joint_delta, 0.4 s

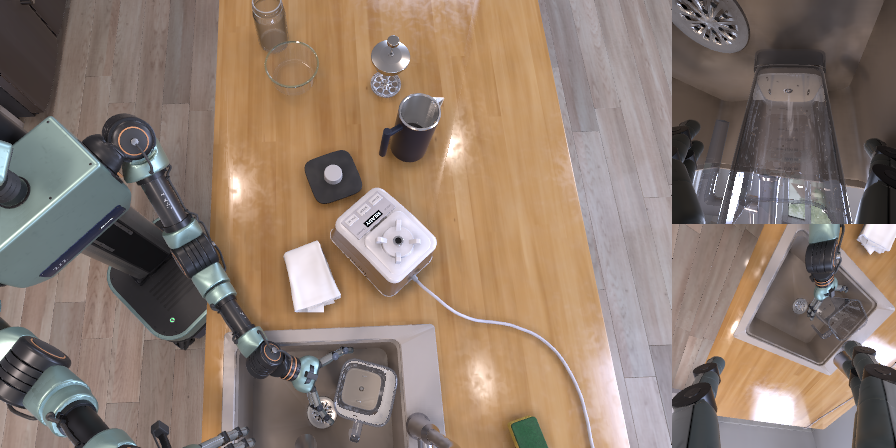R joints 105 -12 18 7 -108 -65, 700 -79 506, 24 11 -96, 16 97 15, 126, tips 0 -75 146, 12 74 147, -12 74 147. L joints 42 -16 49 -51 -48 -40, 791 167 125, 76 34 -55, -41 91 0, 126, tips 0 92 134, 12 -91 136, -12 -91 136. Torso joints 655. Camera 750 188 1426, -20 22 -96, 74 68 0

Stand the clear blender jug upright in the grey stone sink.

R500500501500500500500 L502501496500501502500t500500500i500500500m500500500
